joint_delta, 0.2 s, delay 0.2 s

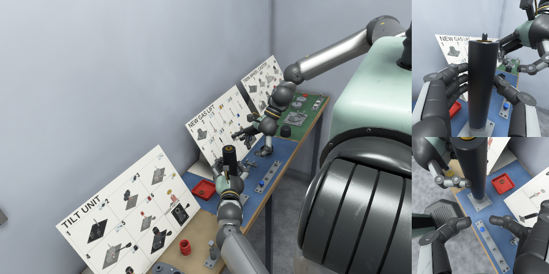R joints 86 79 -111 116 -36 7 150, 470 -273 199, 26 54 -80, 90 -44 0, 29, tips 0 -24 129, 23 103 129, 0 23 131, -23 102 129. L joints 2 5 -34 90 -25 3 94, 506 -175 196, 51 -86 0, -86 -51 0, 42, tips 0 31 144, 23 -28 146, 0 -29 146, -23 -28 146. Torso joints 825. Base. Camera 71 464 828, 53 -65 -54, -81 -57 -12

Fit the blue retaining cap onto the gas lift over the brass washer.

R423500425502669364573501t500500500i500500500m500501500r500500500 L500500500500501500499485t500459481i500525492m500523493r500525491 B500500500
